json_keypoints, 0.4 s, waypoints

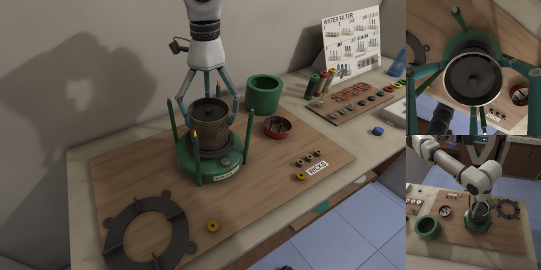R 559 66 987, 1 -1 -100, 4 -100 1, 106, tips 0 -59 199, 51 30 200, -51 30 200. Camera 182 271 1322, 65 -32 -69, -48 -88 -5
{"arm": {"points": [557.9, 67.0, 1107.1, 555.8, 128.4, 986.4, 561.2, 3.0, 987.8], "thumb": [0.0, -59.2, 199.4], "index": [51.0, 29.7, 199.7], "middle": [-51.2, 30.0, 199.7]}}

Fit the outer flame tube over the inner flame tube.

{"arm": {"points": [557.2, 66.4, 1097.7, 555.3, 120.8, 977.2, 560.2, 9.7, 978.3], "thumb": [0.0, -45.1, 199.0], "index": [30.2, 18.5, 198.7], "middle": [-30.3, 18.7, 198.7]}}
